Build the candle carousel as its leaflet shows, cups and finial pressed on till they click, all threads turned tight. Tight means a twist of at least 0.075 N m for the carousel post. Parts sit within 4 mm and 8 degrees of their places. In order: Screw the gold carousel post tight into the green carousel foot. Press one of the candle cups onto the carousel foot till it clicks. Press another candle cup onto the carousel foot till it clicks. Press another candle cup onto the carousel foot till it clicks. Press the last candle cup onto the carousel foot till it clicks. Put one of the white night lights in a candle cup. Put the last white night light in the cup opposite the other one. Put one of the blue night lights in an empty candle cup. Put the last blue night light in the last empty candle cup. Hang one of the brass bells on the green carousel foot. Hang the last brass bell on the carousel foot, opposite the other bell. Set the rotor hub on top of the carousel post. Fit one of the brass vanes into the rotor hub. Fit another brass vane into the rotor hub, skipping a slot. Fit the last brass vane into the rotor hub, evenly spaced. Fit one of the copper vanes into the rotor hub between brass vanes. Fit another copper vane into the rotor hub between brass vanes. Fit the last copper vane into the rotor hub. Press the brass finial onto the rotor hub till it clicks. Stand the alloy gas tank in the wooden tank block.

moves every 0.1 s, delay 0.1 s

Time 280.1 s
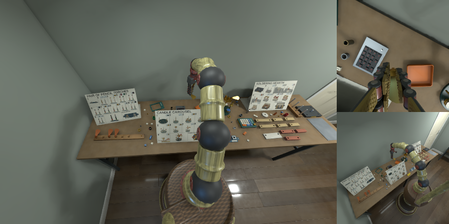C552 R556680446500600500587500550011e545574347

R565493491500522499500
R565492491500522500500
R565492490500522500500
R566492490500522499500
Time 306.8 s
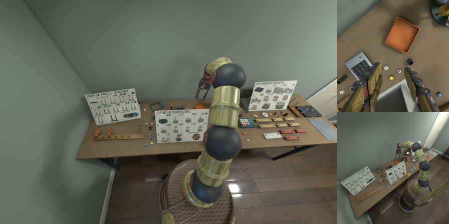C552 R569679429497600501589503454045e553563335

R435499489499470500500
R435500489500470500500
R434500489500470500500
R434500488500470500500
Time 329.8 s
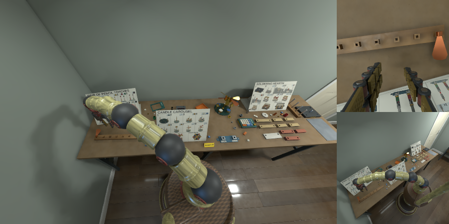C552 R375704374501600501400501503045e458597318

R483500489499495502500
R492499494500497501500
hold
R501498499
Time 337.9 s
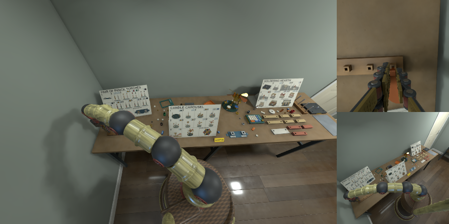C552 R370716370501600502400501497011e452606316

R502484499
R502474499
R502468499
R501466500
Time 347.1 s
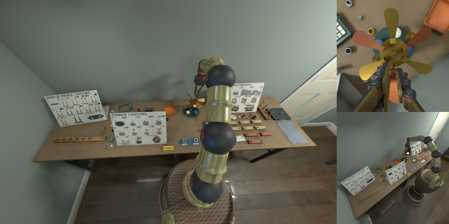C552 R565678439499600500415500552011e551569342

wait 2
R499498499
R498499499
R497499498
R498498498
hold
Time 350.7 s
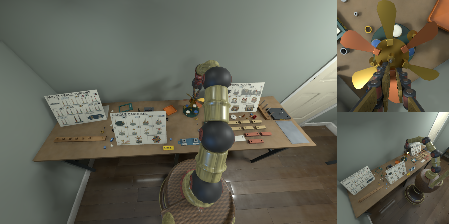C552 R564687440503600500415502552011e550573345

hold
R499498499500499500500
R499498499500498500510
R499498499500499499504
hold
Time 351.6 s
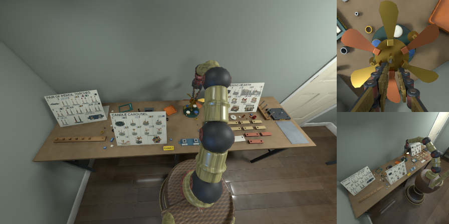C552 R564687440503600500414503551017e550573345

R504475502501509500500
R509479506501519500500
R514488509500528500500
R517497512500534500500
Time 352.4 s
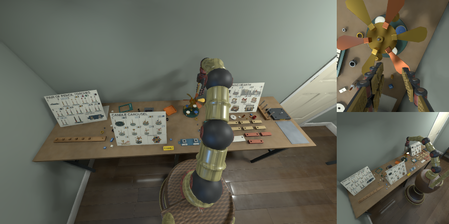C552 R574680447503600499462502592042e554577349

R518501512501538500500
R519502512501538499500
R518502512501537499500
R518502512501537500500
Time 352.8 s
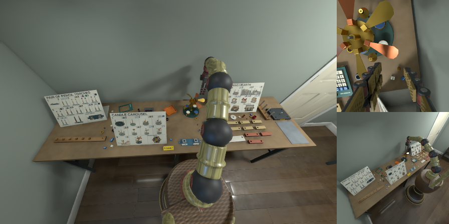C552 R582681453501600498516501599045e559585354

R516504510502537500500
R515506509502537499500
R512507508501537499500
R512510508501536500500
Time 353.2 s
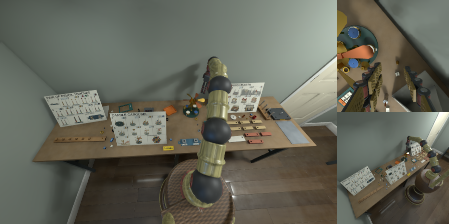C552 R588683458501600499564500577045e562593358

R513524508501525500500
R513538507501512500500
R508546504500504500500
R503546501
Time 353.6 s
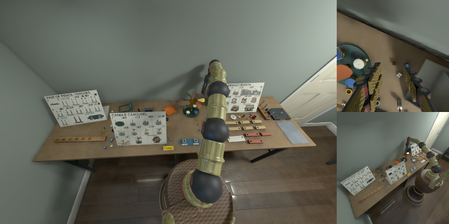C552 R594693462500600499588500548045e566605362

R499537498
R498527497
R499516498
R499511497
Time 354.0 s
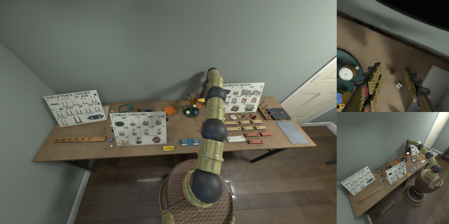C552 R595710462500600499588500547045e567615364

R500506498
R499503498501500500500
hold
hold
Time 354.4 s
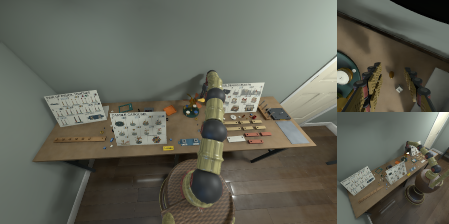C552 R595714462500600499588500547045e567617364

hold
hold
hold
hold
hold
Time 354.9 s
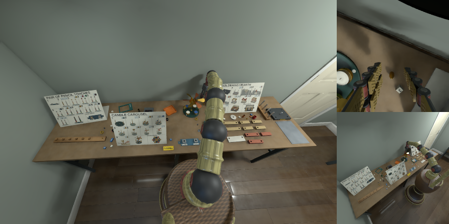C552 R595714463500600500588500547045e567617364

R499498497
hold
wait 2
R501501493500500500487
R503504487
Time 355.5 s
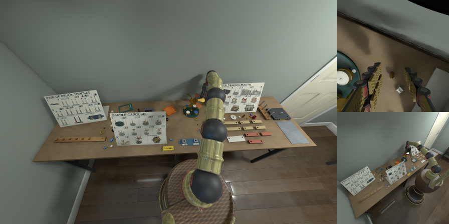C552 R595714462500600500588500547045e567616364

R505508482
R506509482
R504511485
R502510492
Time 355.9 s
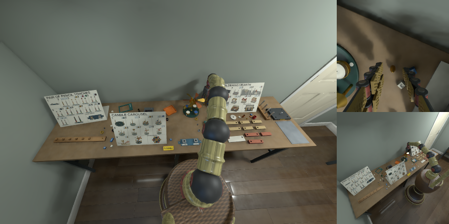C552 R597719456500600500588500547035e568612362

R500506497
R499503498
R499500498
hold
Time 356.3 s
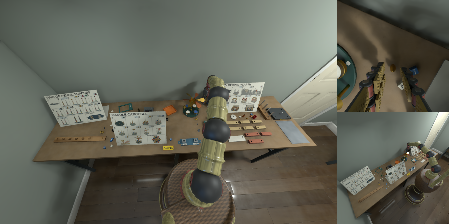C552 R598722455500600500588500547032e569612362

hold
hold
R499504499
R499510500
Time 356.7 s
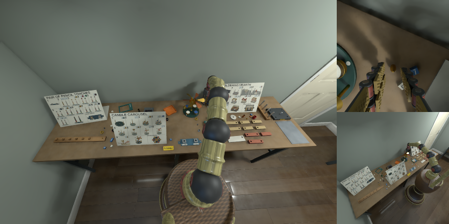C552 R598722455500600500588500547032e569612362

R499514499500499500500
R500513499
R500509498501500500500
R500504498
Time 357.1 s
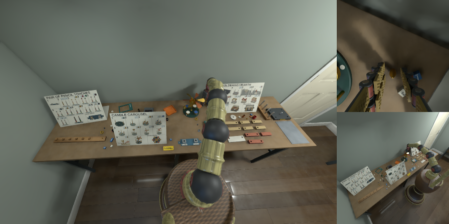C552 R598729455500600500588500548032e569617363

hold
hold
R499498498500500500468
hold
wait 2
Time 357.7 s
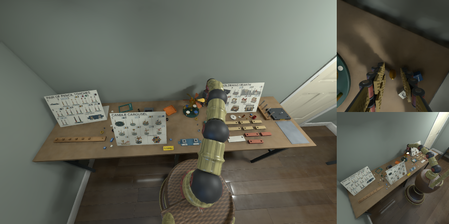C552 R598730455500600500588500548031e569617363

hold
hold
hold
hold
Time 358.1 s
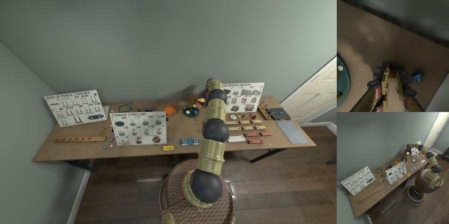C552 R598730455500600500588500548012e569617363

hold
hold
R499496499
R499489499
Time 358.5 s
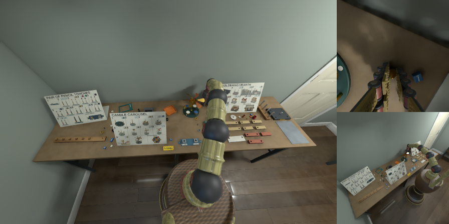C552 R598730455500600500588500548011e569617363

R499478498
R499463498
R500450498
R500443499
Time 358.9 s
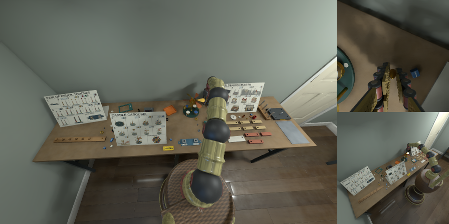C552 R597722455500600500588500548011e569612361

R499442498
R499442498
R497441497
R488445491499496500500
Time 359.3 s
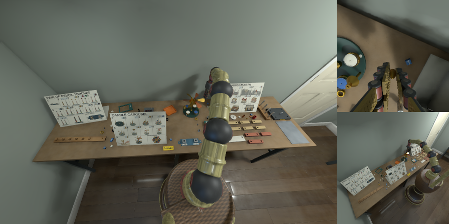C552 R598699455500600501588499548011e568599358

R476451485499492500500
R465462478500488500500
R457473473500486500500
R453480471499484500500
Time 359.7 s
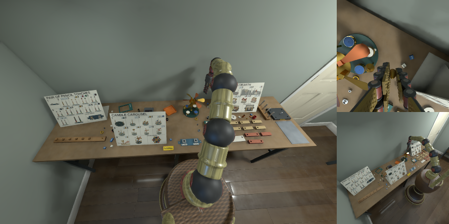C552 R589680450500600501583499556011e562583351

R454482471499484500500
R456483473499485501500
R460486475499486501500
R470493480499488501500
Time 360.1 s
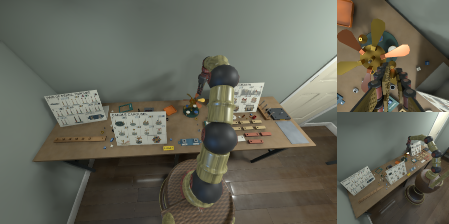C552 R570673439501600501568499573011e553568341

R480502486499491501500
R489508493499494501500
R495509497500497500500
R498506498
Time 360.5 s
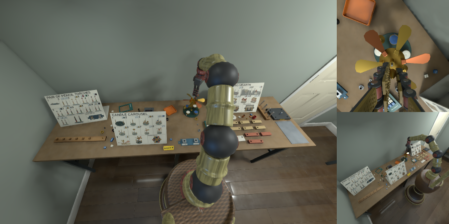C552 R561673434500600500557500582011e549564338

R499503497501499500500
hold
hold
hold
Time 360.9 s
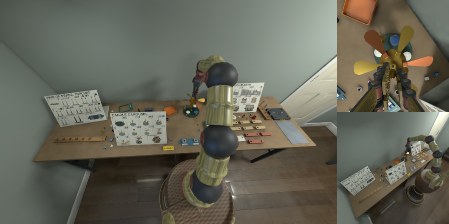C552 R561676433500600500556500583011e548564337

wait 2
R499498499
hold
R500498499
hold
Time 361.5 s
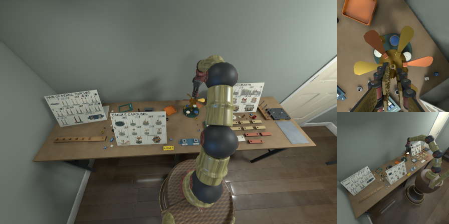C552 R561676433500600500556500583011e548564337

hold
hold
R499503499
R499507498
R499508498
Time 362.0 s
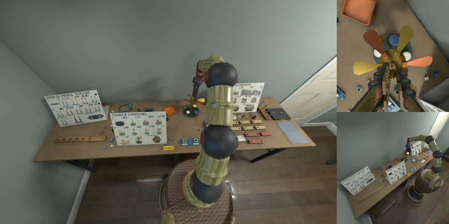C552 R561676434500600501556500583011e549564338

R499504499
R499501498
hold
hold
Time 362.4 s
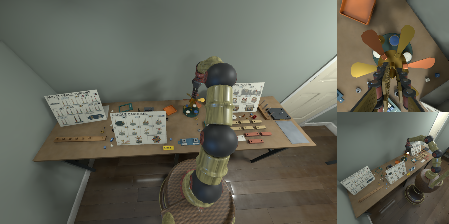C552 R561679434500600500556500583011e549566338

hold
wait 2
R500499498
R500501498
R499503498
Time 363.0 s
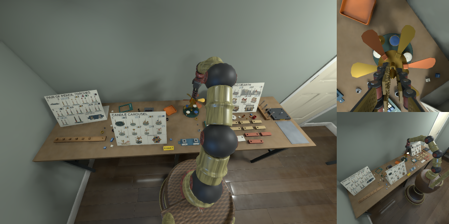C552 R561679433500600500556500583011e549565338

R499503499
R499503499
R500503499
R500503498
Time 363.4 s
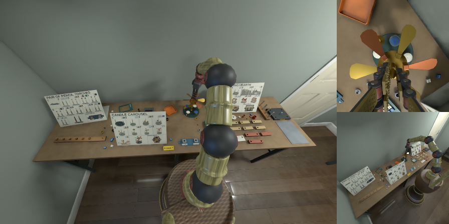C552 R561681434500600500556500583011e549566339

R500503498
R499503498
R499503499
R499505498
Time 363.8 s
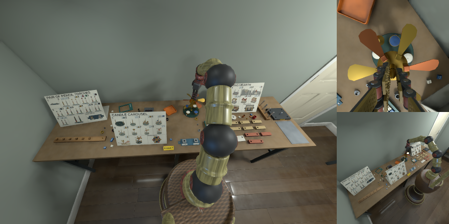C552 R561683434500600501556500583011e549567339

R499507498
R499509498500500500500
R499511498
R500512498
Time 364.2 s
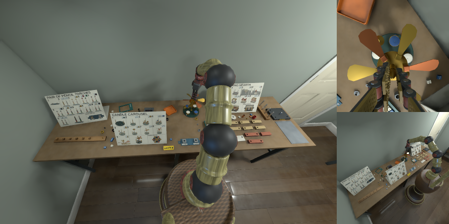C552 R561683435500600501556499583011e549568341

R500513498
R500499500500500500500
R500499499
hold
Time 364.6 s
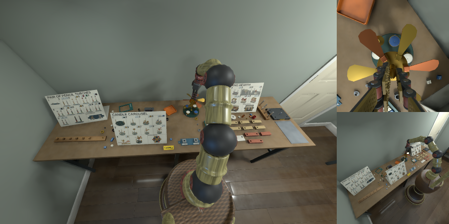C552 R561683435500600501556499583011e549568342

hold
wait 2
R500498498
hold
hold
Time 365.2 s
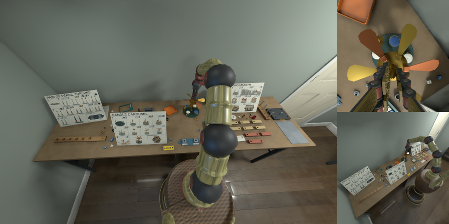C552 R561683434500600501556499583011e549567340

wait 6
R499498498500500500513
hold
hold
hold
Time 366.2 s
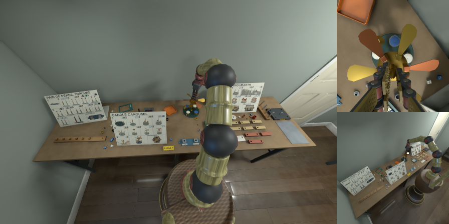C552 R561683433500600501556499583011e549567339

hold
hold
R500498499
hold
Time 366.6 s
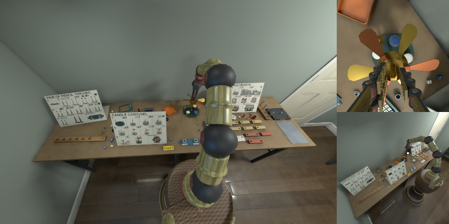C552 R561683433500600501556499583024e549567339

R500495499
R499487498
R502476496500500500540
R510464491500500500540
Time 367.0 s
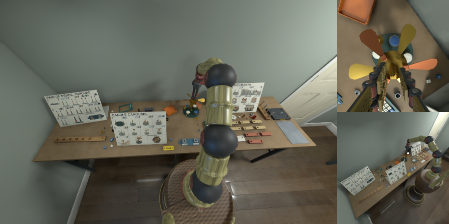C552 R561681433500600501556499583024e549566338

R520460485500500500540
R529465479500500500540
R532475477499500500540
R527483480499500500540
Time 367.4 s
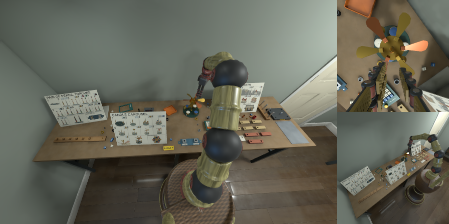C552 R570666427500600501556499583029e551559331

R520487486500500499540
R512491490500500499540
R507493493499500500540
R505495495499500500540
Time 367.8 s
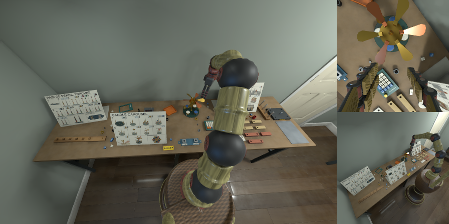C552 R578662422500600501556499583063e554555326

R504496497500500500540
R501497497500500499540
R500497497500500499540
R499498498500500500538
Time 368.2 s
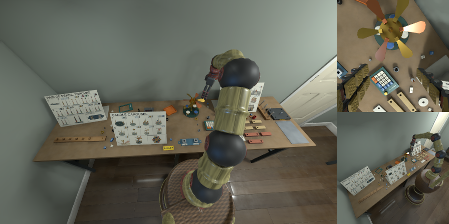C552 R579661421500600501556499583099e555554325

R499498499
hold
hold
hold
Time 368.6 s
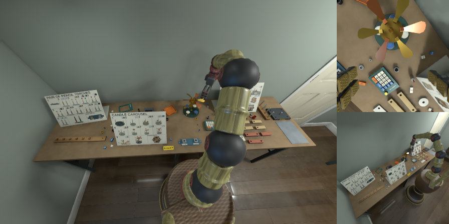C552 R579661421500600501556500583132e555554325

hold
R490497499500497500500
R479497500500494500500
R462496502500490500500
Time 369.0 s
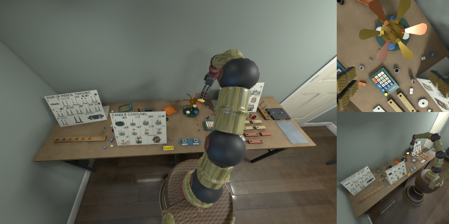C552 R576661421500600501554500584132e554554325

R448495504500487500500
R438494505500484500500
R434495505500483500500
R433495505500482500500
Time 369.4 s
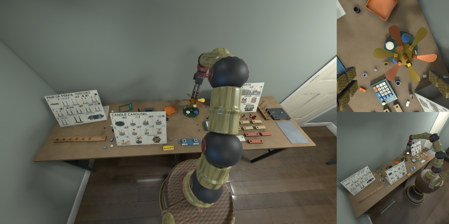C552 R555660424500600500536500593132e546553325

R434494505500482500500
R434494506500482501500
R433494506500482501500
R433494505500482501500
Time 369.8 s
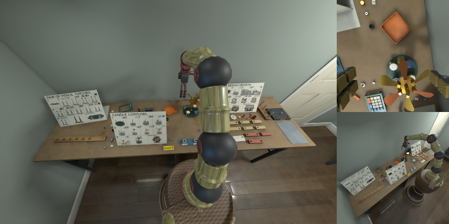C552 R528658427501600500510500599132e536554327

R433495505500482501500
R433495505500483501500
R433495506501483501500
R434494506501482501500
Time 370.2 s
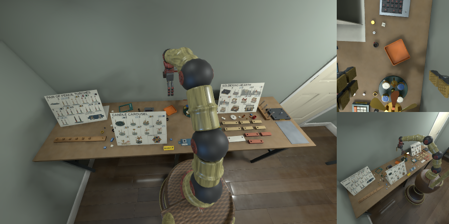C552 R499656430501600500485500599132e524557331

R435494505500482501500
R440495505500484501500
R448497505500486501500
R462502503500489501500
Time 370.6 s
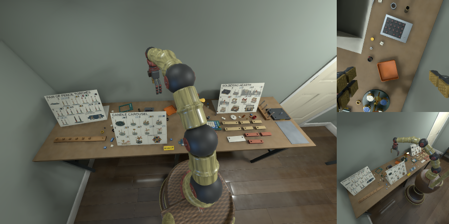C552 R473655432501600500461501592132e512564335

R476508501500491501500
R489510500501494501500
R497509500501497501500
R500506499
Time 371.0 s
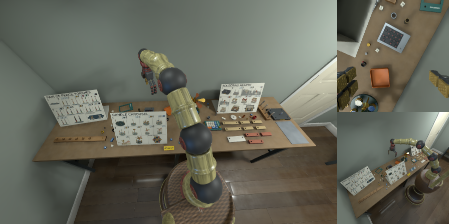C552 R464658433501600500450501587132e506569338

R501505499500499501500
hold
hold
hold
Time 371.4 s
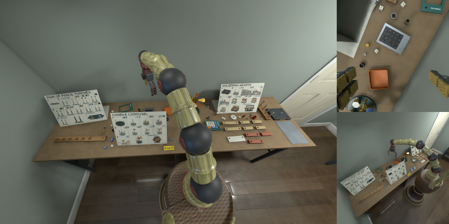C552 R463660433501600500449500586132e505570338

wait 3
R503498500
hold
R503498499
hold
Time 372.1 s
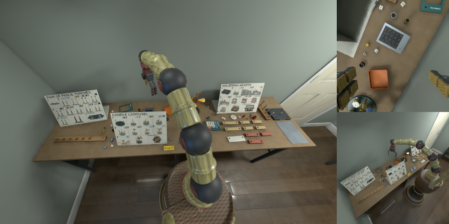C552 R464660433500600500449500586132e505570338

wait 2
R502499500
R503499500 B500501500
R504498499 B500502500
R504498499 B501502500
